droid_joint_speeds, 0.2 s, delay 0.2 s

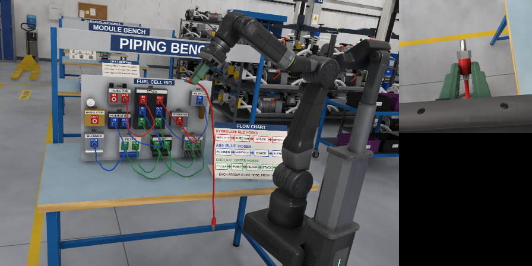R joints -85 3 60 -5 84 8, 182 431 580, 13 54 -83, 97 -24 0, 15. Torso joints 490. Base. Camera -786 1031 753, 80 -53 -30, -52 -85 11

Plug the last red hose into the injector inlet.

[0.00, 0.00, 0.00, 0.00, 0.00, 0.00, 1.00, 0.000, -0.001, 0.008, -0.01]
